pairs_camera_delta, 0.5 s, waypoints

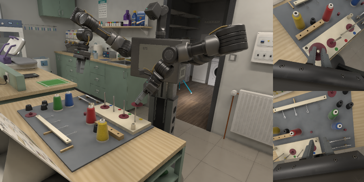R -336 -119 1025, -18 97 15, -73 -24 64, 30. L 7 49 881, -61 75 27, 5 -30 95, 16. Base. Camera 476, 4 -95 -30

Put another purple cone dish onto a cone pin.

R: position x=-1 y=+0 z=+1 rotation rx=+0.0 ry=+0.0 rz=-0.1 grip=-1 | L: position x=-6 y=+1 z=+28 rotation rx=+0.0 ry=+0.1 rz=-0.1 grip=-16 | base forward=+0 left=+0 turn_left=+0.0
